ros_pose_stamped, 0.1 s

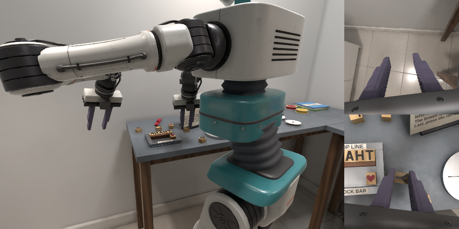R 328 -28 866, 30 -21 -93, -54 -84 2, 27. L 480 331 914, 48 10 -87, -10 -98 -17, 46. Base. Camera -264 559 1174, 73 -62 -29, -65 -76 -1
right_pose: {position: {x: 0.3278, y: -0.0280, z: 0.8655}, orientation: {x: 0.943, y: -0.277, z: 0.174, w: 0.060}}
right_gripper: {position: 0.0271}
left_pose: {position: {x: 0.4796, y: 0.3315, z: 0.9138}, orientation: {x: -0.965, y: 0.069, z: -0.241, w: 0.070}}
left_gripper: {position: 0.0462}
base: {forward: 0.0000, left: 0.0000, turn_left: 0.000}

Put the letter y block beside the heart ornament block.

right_pose: {position: {x: 0.3319, y: -0.0182, z: 0.8781}, orientation: {x: 0.978, y: -0.141, z: 0.145, w: 0.041}}
right_gripper: {position: 0.0210}
left_pose: {position: {x: 0.4795, y: 0.3312, z: 0.9142}, orientation: {x: -0.965, y: 0.069, z: -0.241, w: 0.071}}
base: {forward: 0.0000, left: -0.0001, turn_left: 0.000}
